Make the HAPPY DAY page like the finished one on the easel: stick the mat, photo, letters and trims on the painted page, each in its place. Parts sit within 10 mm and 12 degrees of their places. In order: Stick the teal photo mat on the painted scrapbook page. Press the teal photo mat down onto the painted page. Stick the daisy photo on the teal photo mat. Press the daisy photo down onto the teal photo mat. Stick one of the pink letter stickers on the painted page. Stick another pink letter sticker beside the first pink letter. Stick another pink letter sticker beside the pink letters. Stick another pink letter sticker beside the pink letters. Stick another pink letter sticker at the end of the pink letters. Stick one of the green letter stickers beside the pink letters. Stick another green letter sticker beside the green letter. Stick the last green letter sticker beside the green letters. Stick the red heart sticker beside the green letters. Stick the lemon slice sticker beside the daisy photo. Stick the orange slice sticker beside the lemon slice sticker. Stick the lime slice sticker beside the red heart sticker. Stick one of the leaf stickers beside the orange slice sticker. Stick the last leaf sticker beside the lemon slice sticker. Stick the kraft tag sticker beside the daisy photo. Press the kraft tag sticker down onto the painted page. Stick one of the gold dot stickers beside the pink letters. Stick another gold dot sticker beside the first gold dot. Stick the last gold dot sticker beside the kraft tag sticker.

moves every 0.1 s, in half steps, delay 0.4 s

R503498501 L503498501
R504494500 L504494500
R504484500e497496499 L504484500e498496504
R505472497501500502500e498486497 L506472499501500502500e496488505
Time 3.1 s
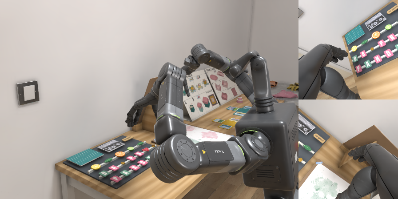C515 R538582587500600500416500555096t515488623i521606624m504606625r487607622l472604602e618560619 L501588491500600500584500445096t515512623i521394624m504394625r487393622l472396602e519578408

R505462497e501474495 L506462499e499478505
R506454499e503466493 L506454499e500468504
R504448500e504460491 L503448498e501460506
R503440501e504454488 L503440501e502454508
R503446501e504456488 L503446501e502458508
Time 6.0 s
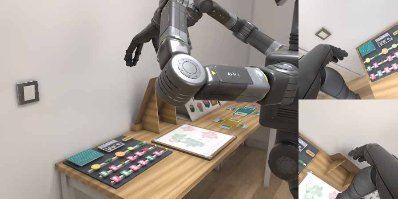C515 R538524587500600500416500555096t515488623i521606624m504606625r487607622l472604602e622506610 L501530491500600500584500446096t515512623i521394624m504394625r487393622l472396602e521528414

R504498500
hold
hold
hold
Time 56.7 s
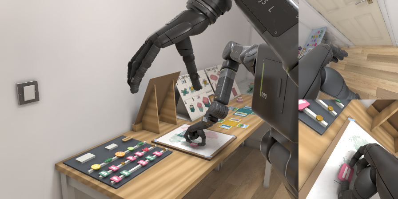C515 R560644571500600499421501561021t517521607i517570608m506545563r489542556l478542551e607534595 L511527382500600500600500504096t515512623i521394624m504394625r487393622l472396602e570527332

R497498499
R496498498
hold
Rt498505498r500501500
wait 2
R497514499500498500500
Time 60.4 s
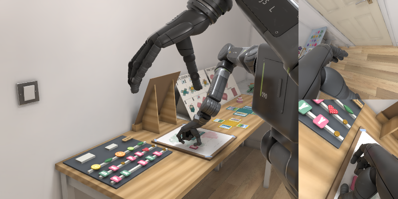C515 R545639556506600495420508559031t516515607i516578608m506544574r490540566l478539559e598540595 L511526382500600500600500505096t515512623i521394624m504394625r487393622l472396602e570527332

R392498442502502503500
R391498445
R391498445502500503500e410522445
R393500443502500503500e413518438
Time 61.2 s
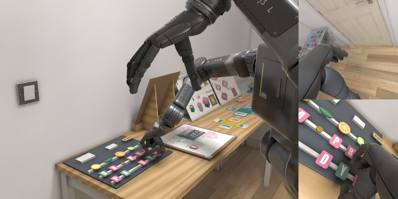C515 R499639533503600498420504560031t516515607i516578608m506544574r490540566l478539559e561553578 L511527382500600500600500504096t515512623i521394624m504394625r487393622l472396602e570527332

R401506448502500503500e440518417
R418512458
R441520468502500503500
R469520484
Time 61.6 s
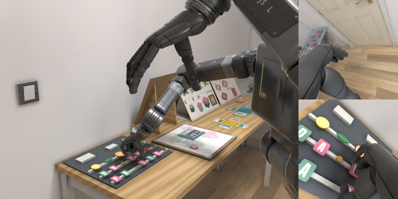C515 R480639523502600499420503560031t516515607i516578608m506544574r490540566l478539559e546556563 L511527382500600500600500504096t515512623i521394624m504394625r487393622l472396602e570527332

R490518495
hold
hold
hold
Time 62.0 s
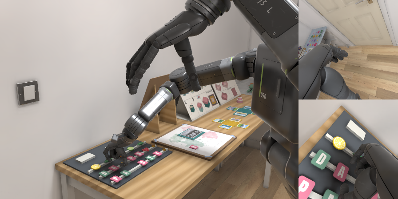C515 R467643516501600500420501560031t516515607i516578608m506544574r490540566l478539559e539560551 L510527382500600500600500504096t515512623i521394624m504394625r487393622l472396602e570527332

hold
hold
hold
hold
R504498502
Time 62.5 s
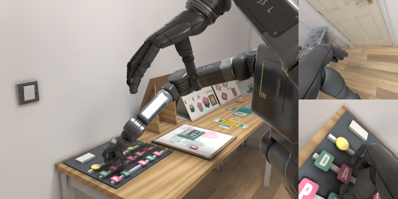C515 R467644516501600500420501560031t516515607i516578608m506544574r490540566l478539559e539561550 L511527382500600500600500504096t515512623i521394624m504394625r487393622l472396602e570527332

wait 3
R500506504t500503499i500497500
R499514505t500505499i500495500
hold
Rt501505500i501495500
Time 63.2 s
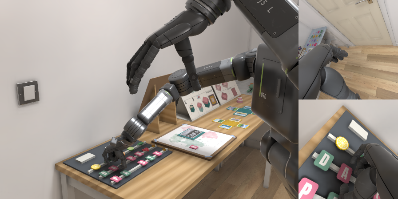C515 R467644516501600500420501560031t516515607i516578608m506544574r490540566l478539559e539561551 L511527382500600500600500504096t515512623i521394624m504394625r487393622l472396602e570527332

R500498500i501495500
Ri501495500
Rt500497500i501495500
Rt500498500i500499500
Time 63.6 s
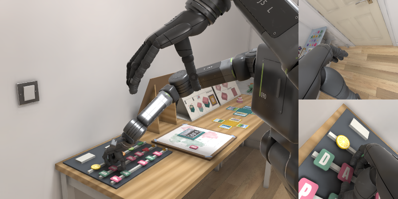C515 R467646517501600500420501560023t516520606i516573608m506544574r490540566l478539559e539562550 L511527382500600500600500504096t515512623i521394624m504394625r487393622l472396602e570527332

Rt500502499i500498499m500500499r500500499
Rt500504499i500497498m500500497r500500497l501501498
Ri500496498
Rt501504499i501495499m500500497r500500497l501500497
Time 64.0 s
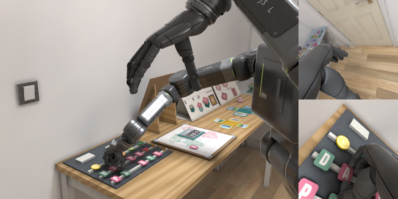C515 R467646517501600500420500560022t517519607i517569608m506544574r490540566l478539559e539562550 L511527382500600500600500504096t515512623i521394624m504394625r487393622l472396602e570527332

Ri501494498m500500497r500500497l500500498
Rt500505498i501493498m500500497l500500498
Rm500500497r500500497l500501498
hold
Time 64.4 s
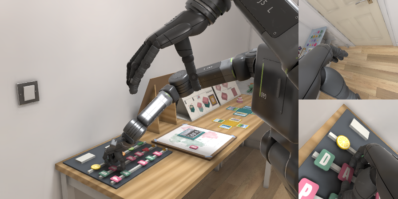C515 R467646517501600500420500560021t517521607i517569608m506544571r490540563l479540557e539562550 L511527382500600500600500504096t515512623i521394624m504394625r487393622l472396602e570527332

R503492501m500500497r500501497l501501498
R505484504
R516470511t499504498m500500497r500501497l500501498
R532462522
R561464538e532472565
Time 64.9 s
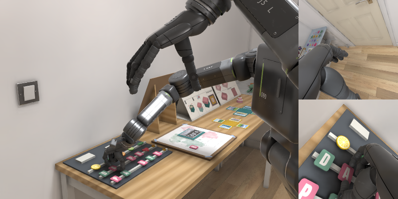C515 R467646517501600500420501560020t517521607i517570608m506544567r490540560l479540554e539562550 L511527382500600500600500504096t515512623i521394624m504394625r487393622l472396602e570527332

R584476554m500501499r499501499l500501499e548474579
R599486562e560478583
R600492563e564478578
R601496562
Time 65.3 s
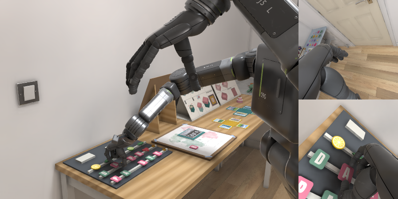C515 R471641520500600500420500560020t517522607i517570608m506544564r490541557l478541552e543558558 L510527382500600500600500504096t515512623i521394624m504394625r487393622l472396602e570527332

R601496562
R602498564
R602498564500502500500
R602500564
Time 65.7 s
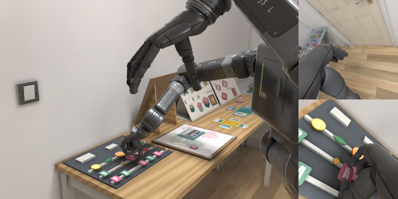C515 R490638531500600500420500560021t517522607i517570608m506545563r490542556l478542551e555554574 L511527382500600500600500504096t515512623i521394624m504394625r487393622l472396602e570527332

R604500563
R601498562
R601498562
R601500562
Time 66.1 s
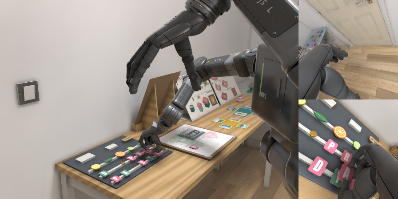C515 R512638545500600500421500561021t517522607i517570608m506545563r490542556l478542551e572550586 L511527382500600500600500504096t515512623i521394624m504394625r487393622l472396602e570527332

R601502562
R601502562
R599500562
R600502563e583450506
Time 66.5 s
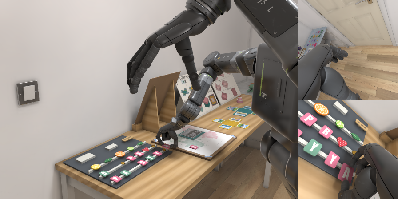C515 R532638558500600500421500561021t517522607i517570608m506545563r490542556l478542551e590543593 L511527382500600500600500504096t515512623i521394624m504394625r487393622l472396602e570527332

R596506561
R582514551
R566520539
R538522524
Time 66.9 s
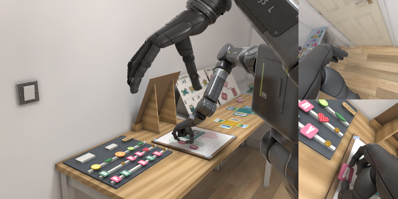C515 R549639569500600500421500561021t517522607i517570608m506545563r490542556l478542551e607533595 L511527382500600500600500504096t515512623i521394624m504394625r487393622l472396602e570527332

R515522509
Rt498504498r500501499
hold
hold
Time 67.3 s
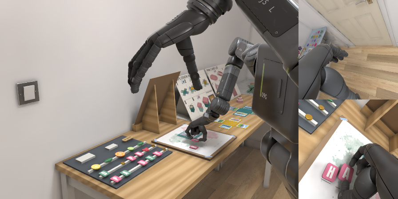C515 R564642578500600500421500561021t517522607i517570608m506545563r490542556l478542551e614529595 L511526382500600500600500504096t515512623i521394624m504394625r487393622l472396602e570527332

hold
hold
R499500498
R496500498
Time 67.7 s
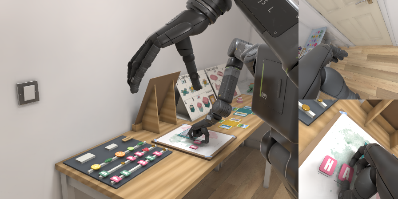C515 R565644579500600500421500561021t516522607i517570608m506545563r490543556l478542551e613530595 L511527382500600500600500504096t515512623i521394624m504394625r487393622l472396602e570527332

hold
hold
hold
R498512497500506500500
R497524495500510500500
